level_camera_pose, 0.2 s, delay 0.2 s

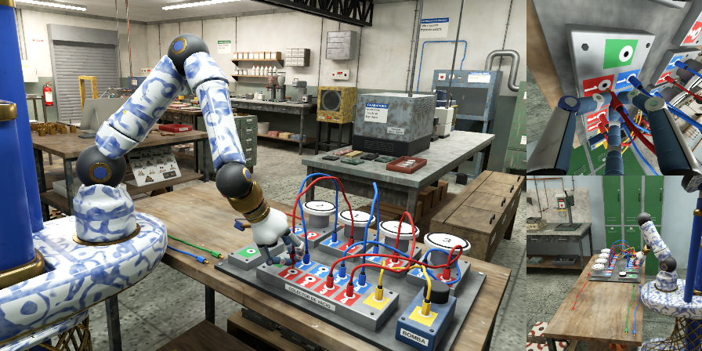R 80 420 811, 54 81 23, 73 -59 36, 10, tips 0 -13 144, 11 7 145, -10 6 145. Base. Camera 1363, 1 26 96, 100 -3 0
R520605453554581523573441536010t500500500i500500500m500500500 B500500500

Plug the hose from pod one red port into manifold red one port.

R520608453553582523574443536012t500510495i470488477m530493480
